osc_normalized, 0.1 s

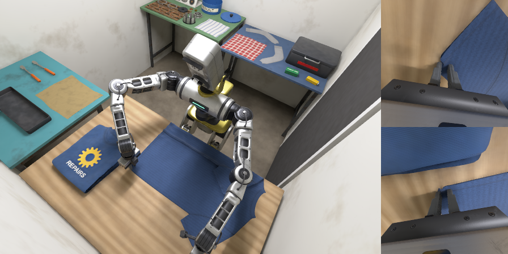R 487 -158 795, 0 0 -100, -100 0 0, 15. L 604 355 794, 1 0 -100, -100 -1 -1, 16. Base. Camera 766 313 1841, -53 -28 -80, -56 83 8

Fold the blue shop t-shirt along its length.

[-0.005, 0.001, -0.001, 0.001, -0.004, 0.001, 0.80, -0.004, 0.000, 0.000, 0.000, 0.000, 0.000, 0.79, 0.000, 0.000, 0.000]
